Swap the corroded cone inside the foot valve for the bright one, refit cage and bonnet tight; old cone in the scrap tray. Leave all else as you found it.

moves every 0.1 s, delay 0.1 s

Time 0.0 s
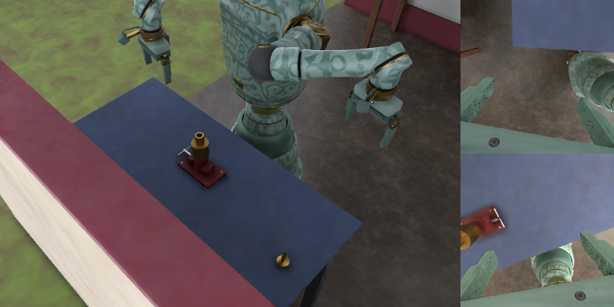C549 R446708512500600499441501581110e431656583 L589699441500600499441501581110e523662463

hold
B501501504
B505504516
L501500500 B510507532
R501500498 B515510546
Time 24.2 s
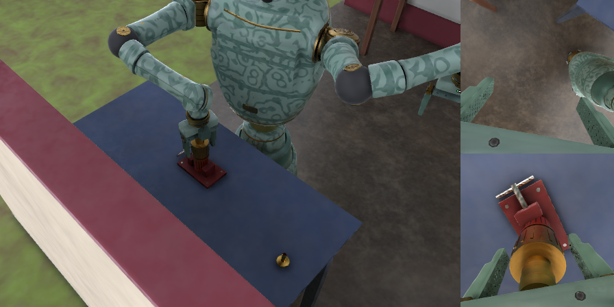C549 R479752471500600500590500544079e423684515 L644699452500600500412501547110e575662443

R500500501500554500500
R500500500500555501500
R500499500500554501500
R501499500500554500500
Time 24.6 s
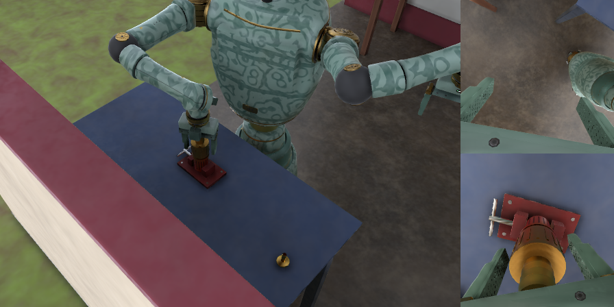C549 R478752471500600500593500463079e422690516 L644699452500600500412501547110e575662443

R500500501500554500500
R500500501500554501500
R500500500500555501500
R501500500499555500500e502519502
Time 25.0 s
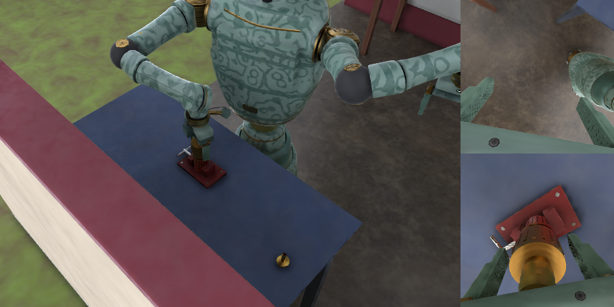C549 R478752471500600500536500407079e422695516 L644699452500600500412501547110e575662443

R500499500499553500500
R500499501500544500500
R500500501500530500470
R500500500500505500500
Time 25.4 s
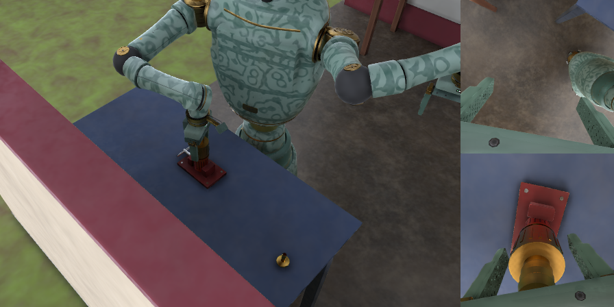C549 R478752471500600500461500408079e423702517 L644699452500600500412501547110e575662443

R500500500500480500500
R500500501500461500500
R500500501500450500500
R500499501500446500500
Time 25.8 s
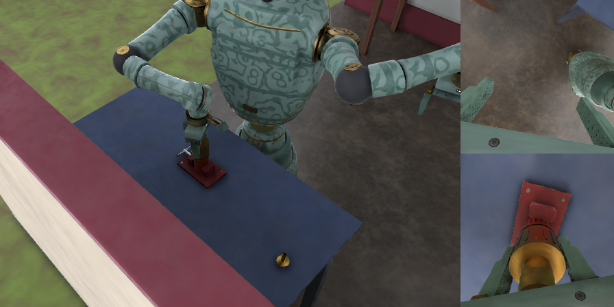C549 R478752471500600500481500402055e423701517 L644699452500600500412501547110e575662443

R500499501500445500500
R500498501500445500500
R500498501500446500500
R500497501500446500500
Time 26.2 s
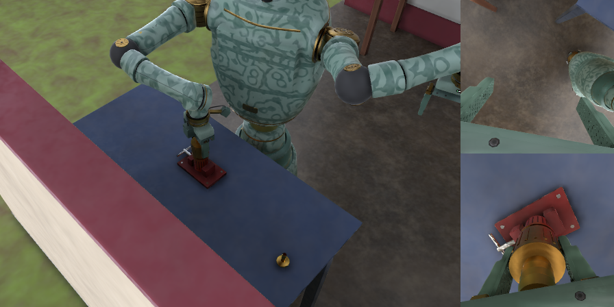C549 R479752471501600500559499420055e422694516 L644699452500600500412501547110e575662443

R500497501500446500500
R500496501500445500500
R500496501500445500500
R500496501500446500500
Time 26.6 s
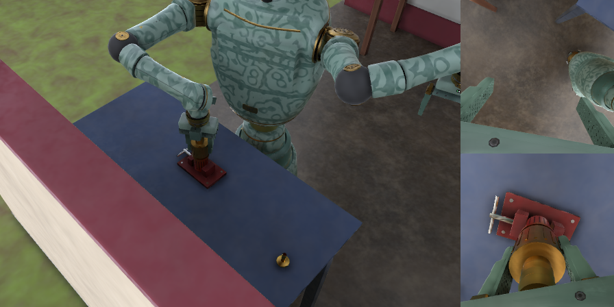C549 R479752471500600500599500490055e422687516 L644699452500600500412501547110e575662443

R500496501500446500500
R500496501500445500500
R500496501500446500500
R500496501500445500500
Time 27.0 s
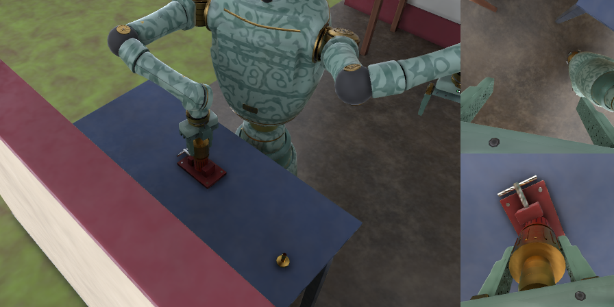C549 R479752471500600500575500566055e423682515 L644699452500600500412501547110e575662443

R500496501501445500500e501492500
R500496501501446500500e501493500
R500496501501446500500e502489500
R500496501501445500500
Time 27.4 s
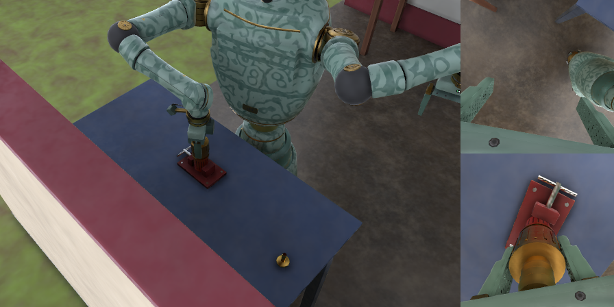C549 R479752471500600499502501600055e424678515 L644699452500600500412501547110e575662443

R500496501501445500500
R500496501501446500500
R499496501501446500500
R499496501501445500500
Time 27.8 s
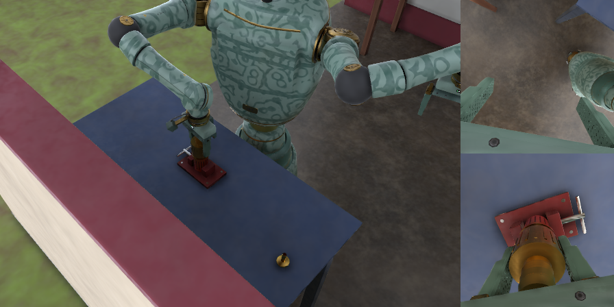C549 R479752471500600499427501569055e425674515 L644699452500600500412501547110e575662443

R499496501501447500500
R499496501501456500500
R499496501501468500500
R499496501500482500500
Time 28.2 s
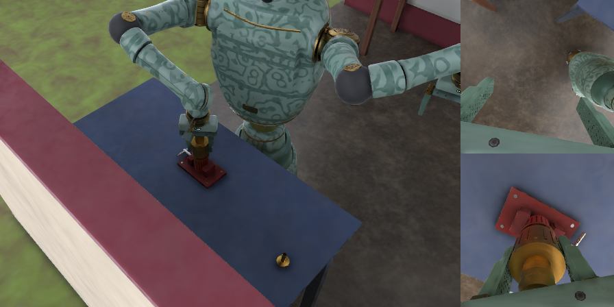C549 R479752471500600500400500499055e427671514 L644699452500600500412501547110e575662443

hold
hold
R499497501500513500523
R499497501500528501500
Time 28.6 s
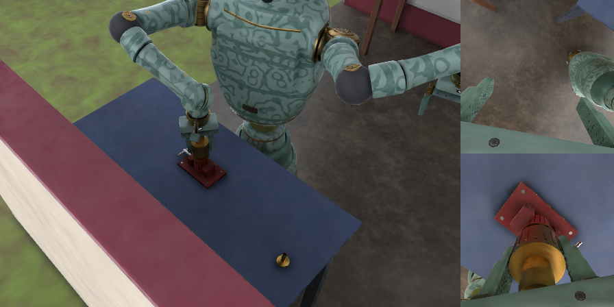C549 R479752471500600500402500483055e427670514 L644699452500600500412501547110e575662443

R500499501500541501500
R500501500500550500500
R500502500500554500500
R500501501500554500500
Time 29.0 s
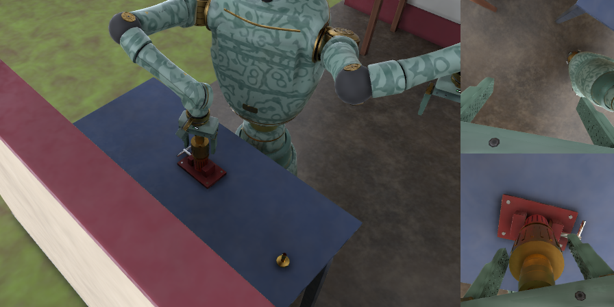C549 R479751471500600500408500539078e426672514 L644699452500600500412501547110e575662443

R500501501499554500500
R501501501499554501500
R501500501500555501500
R500500500500555500500
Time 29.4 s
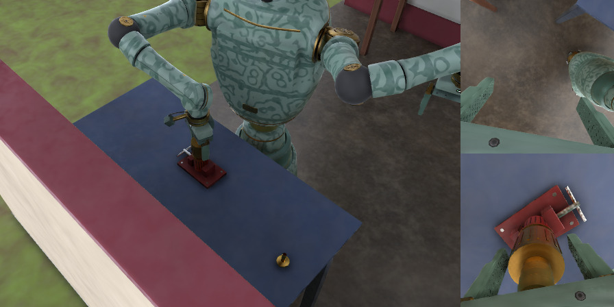C549 R479752471500600500467500594078e425675515 L644699452500600500412501547110e575662443

R500500500499554500500
R500499500499554500500
R500499501500555500500e497514501
R500500501500555500500
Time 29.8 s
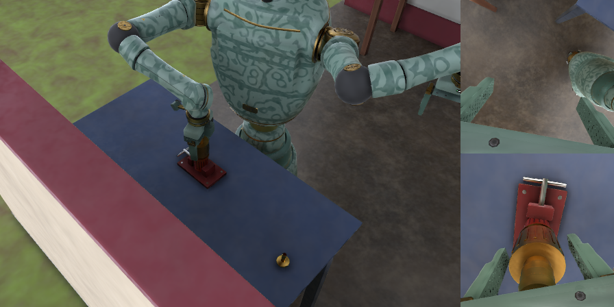C549 R479752471500600500547500588078e424680515 L644699452500600500412501547110e575662443

R500500500500554501500
R500500500500554501500
R501499501499554501500
R501499501499554500500
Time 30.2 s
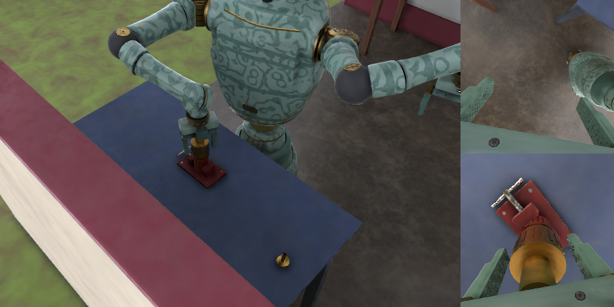C549 R479752471500600500599500514078e423686515 L644699452500600500412501547110e575662443

R500500501500554500500
R500500500500555500500
R500500500500555500500
R500500500500554501500
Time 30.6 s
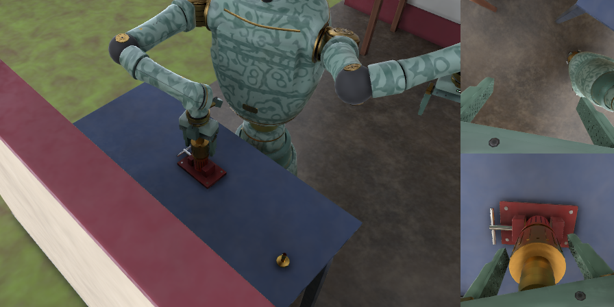C549 R479752471500600500577500436078e422692516 L644699452500600500412501547110e575662443

R500499501500554501500
R501499501500554500500
R500500500499554500500
R500500500500553501500
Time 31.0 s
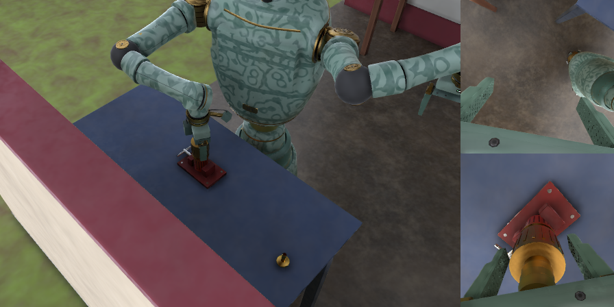C549 R479752471500600500515500401078e422697517 L644699452500600500412501547110e575662443

R500500500500544501500
R501500500500530500471
R500499501500505500500
R500499501500480500500
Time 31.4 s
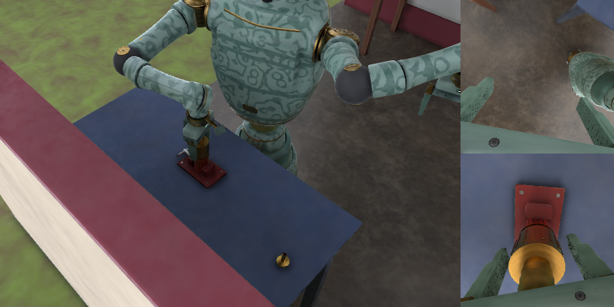C549 R479752471500600500452500412063e423702517 L644699452500600500412501547110e575662443

R500499501500461500500
R500499501500450500500
R499499501500445500494e499488499
R499498501500445500500
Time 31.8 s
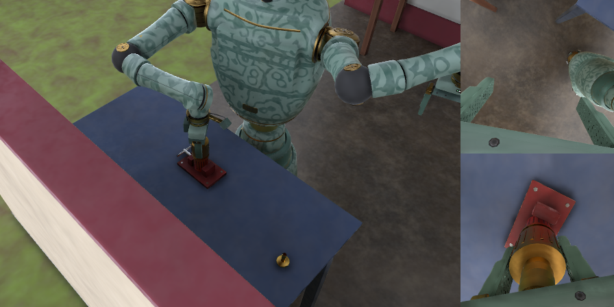C549 R479752471500600500500500400055e423698516 L644699452500600500412501547110e575662443

R499498500500446500500
R499497500501446500500
R499497500501445500500
R499496500501445500500
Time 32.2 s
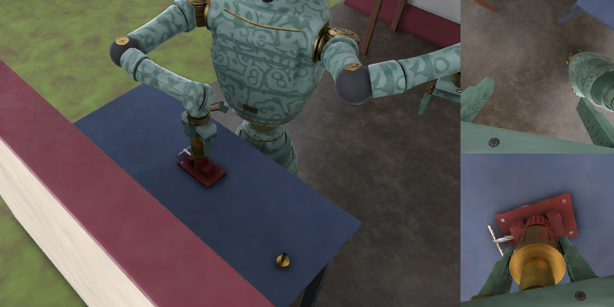C549 R479752471500600500574500433055e422692516 L644699452500600500412501547110e575662443

R500496500501446500500
R500495500500446500500
R500495500500446500500
R500495500500446500500
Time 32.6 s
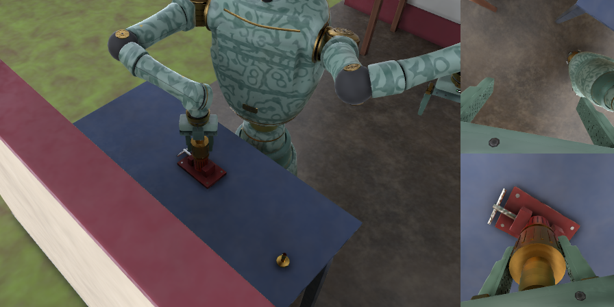C549 R479752471500600500600500510055e423686516 L644699452500600500412501547110e575662443

R500495500500445500500
R500495500501446500500
R500495500501446500500
R500495500501445500500
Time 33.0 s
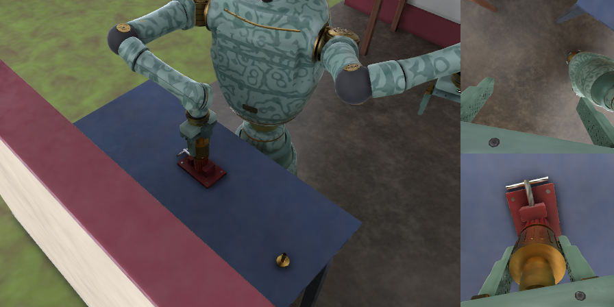C549 R478751471500600500560500580055e423680515 L644699452500600500412501547110e575662443

R500495500501445500500
R500495501501446500500
R500495501501446500500
R500495501501446500500
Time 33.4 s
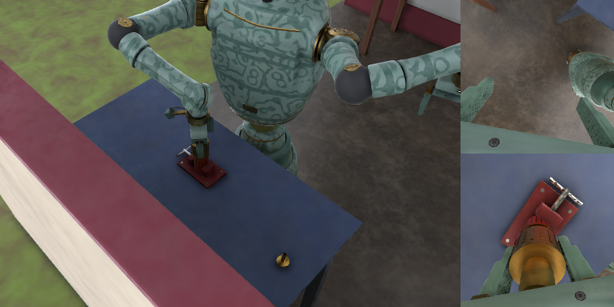C549 R478751471500600499482501598055e425676515 L644699452500600500412501547110e575662443

R500497501501446500500
R500500501501446500500
R500499501500445500500
R500499501500447499500
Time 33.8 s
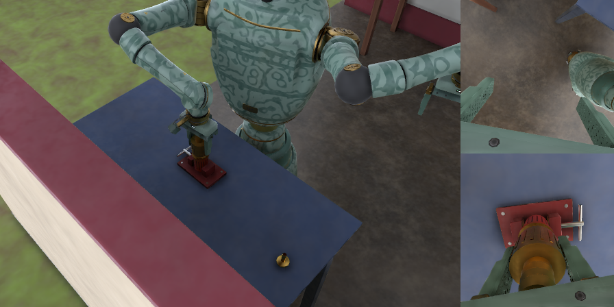C549 R478750471500600500415500553055e426672514 L644699452500600500412501547110e575662443

R500498501501456500500
R500498501501467500500
R500499501500482500500
hold
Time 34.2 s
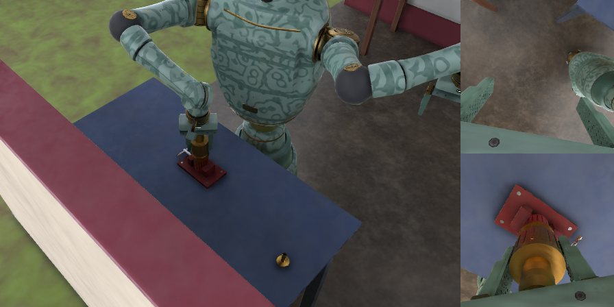C549 R479750471500600500401500489055e427669514 L644699452500600500412501547110e575662443

hold
R500491501
R500482501
R500473501
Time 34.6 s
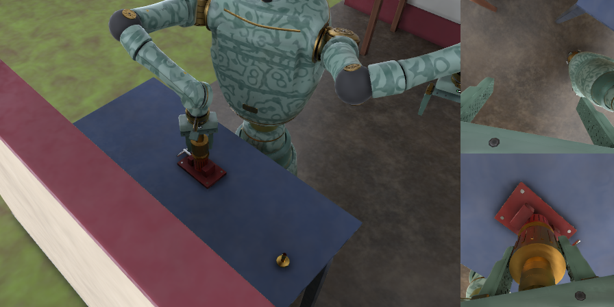C549 R479749471500600500401500484055e427668515 L644699452500600500412501547110e575662443

R498466501
R490464500500505500500
R478468501500510500500
R464483502500512500500
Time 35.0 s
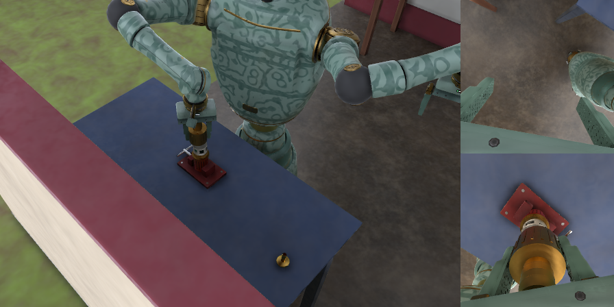C549 R477736471500600500401500487055e426661519 L644699452500600500412501547110e575662443

R455500502500513500500
R452512502500514501500
R454518502500514501500
R456522502500514500500
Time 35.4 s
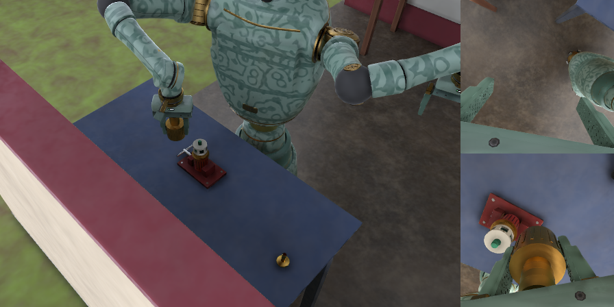C549 R458734472500600500400500507055e417661529 L644699452500600500412501547110e575662443

R457525503500514500500
R459529503500514501500
R462532502500514501500
R467535502500514500500
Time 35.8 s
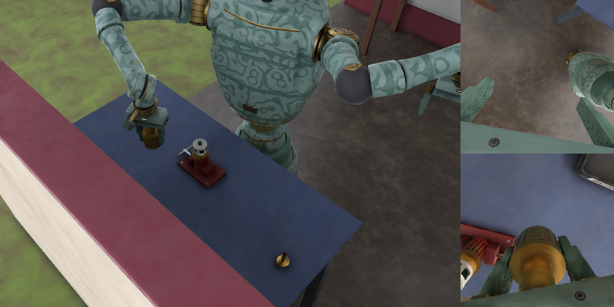C549 R439746473500600500404500528055e410668535 L644699452500600500412501547110e575662443

R471537502500514500500
R478538501500513501500
R485535501499511501500
R493528500499508500500
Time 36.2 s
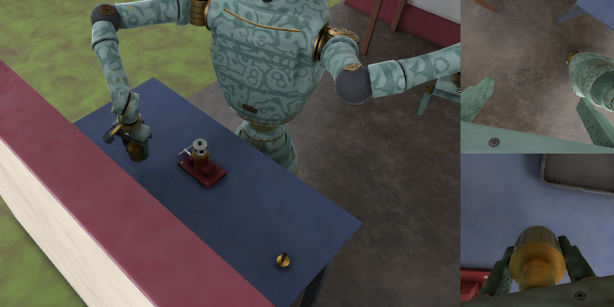C549 R426763474500600501412500547055e407679537 L644699452500600500412501547110e575662443

R498521500499505500500
R500514500
R500508500
R501503500500500500500
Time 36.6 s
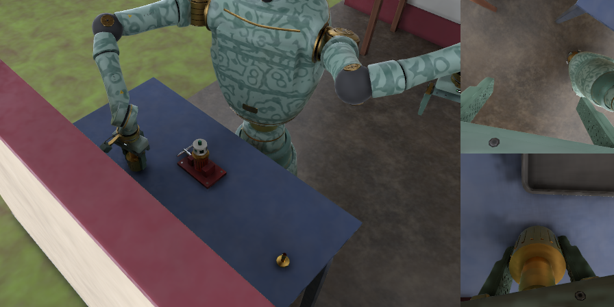C549 R424773474500600500416500555055e407685536 L644699452500600500412501547110e575662443

hold
hold
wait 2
L500499503502500500500
L499497506504499499500
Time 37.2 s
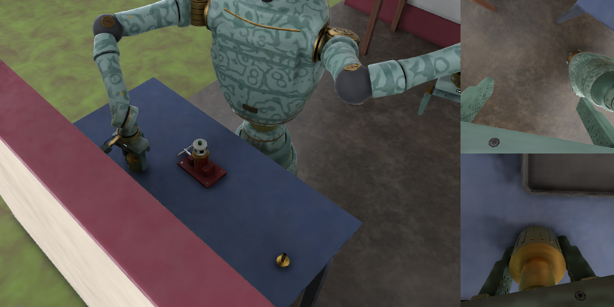C549 R424774474500600499416500555055e407686536 L644699452500600500412500547110e575662443

L499496509507498497500
L498494513510497496500e496511497
L497491517513496496500e495514496
L495488520516495495500e493517496
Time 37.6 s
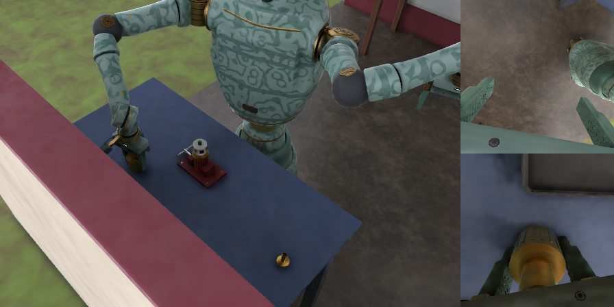C549 R424774474500600499416500555055e407686536 L643697457505599512410499543110e574664442

L493484522518494494500e493519496
L491481523521493492500e492519497
L487476524523491490500e490524497
L483471524525490489500e491529497
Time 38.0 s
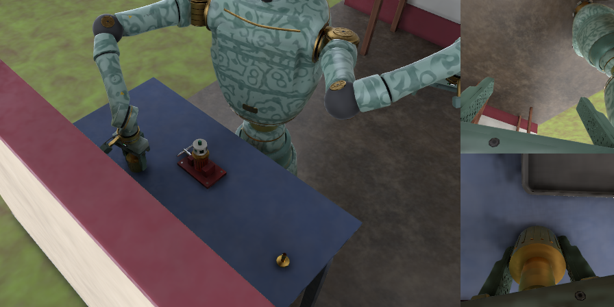C549 R424774474500600499416500555055e407686536 L640689466513590541406498534110e570672441

L478467522527488487500e491531498
L472462519528486485500e489532500
L464459515529485482500e489535502
L455458509530484479500e490539504
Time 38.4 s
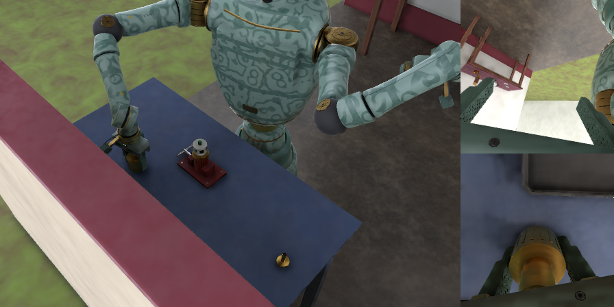C549 R424774474500600499416500555055e407686536 L627672476519558579402513514110e564689440

L446458502530482476500e491542506
L437462495530481474500e492543509
L427469488530481471500e492545512
L418478482529481468500e494546516
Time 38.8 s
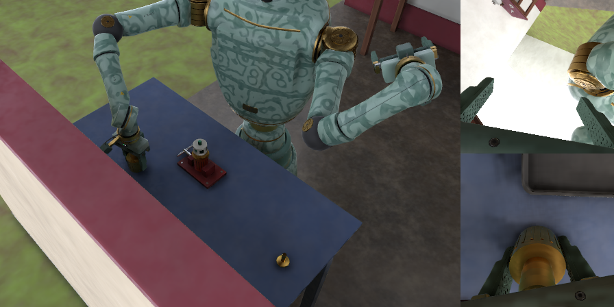C549 R424774474500600499416500555055e407686536 L599656475509512599413549502110e560708444

L408488475528481464500e496547519
L396500467528483457500e500545521
L388510462527488452500
L392517463523494453500
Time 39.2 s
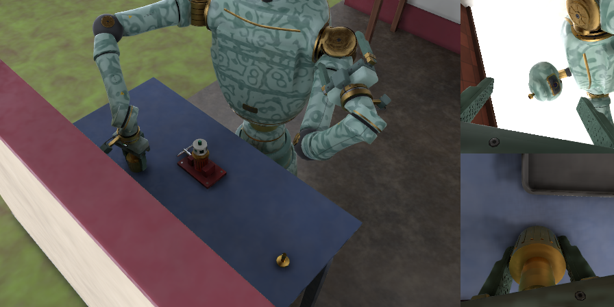C549 R424774474500600499416500555055e407686536 L561654464485478597450586512110e559723451

L398527468518496456500e514512503
L405536481510496462500e514504498
L414534502497495476500e505493494
L424521527481495494500e494480490
